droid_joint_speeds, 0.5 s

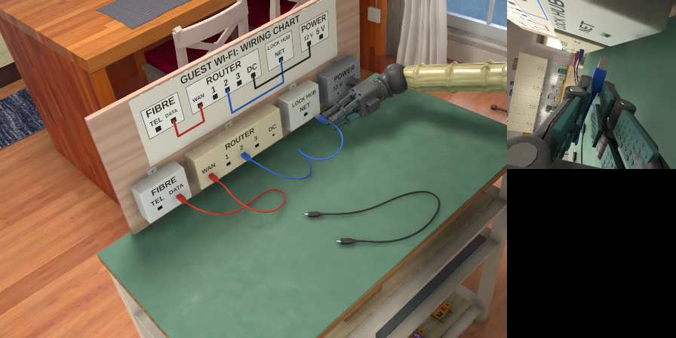R joints 80 29 82 58 -3 -65 -13, 935 -27 76, -10 98 -14, 2 -14 -99, 12. Torso joints 623. Camera -138 584 970, 73 -24 -64, -42 -90 -13

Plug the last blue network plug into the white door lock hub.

[-0.13, -0.09, 0.11, -0.15, 0.14, -0.11, -0.11, 1.00, 0.000]
